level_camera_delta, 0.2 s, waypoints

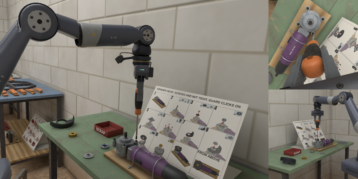R 28 158 749, 1 100 0, -5 0 100, 31. Camera 411, 1 17 98, 100 -6 0

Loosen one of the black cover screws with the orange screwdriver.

R500500499501558500470
